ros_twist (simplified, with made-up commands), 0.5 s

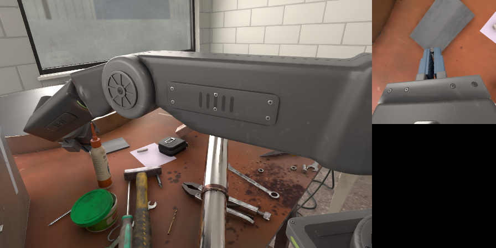R 503 468 827, 57 -13 -81, -23 -97 0, 6. Camera -97 231 1133, 91 -8 -40, -11 -99 -4

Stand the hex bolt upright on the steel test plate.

twist: {linear: {x: 0.000, y: 0.000, z: -0.025}, angular: {x: 0.00, y: 0.00, z: 0.00}}
gripper: {position: 0.000}
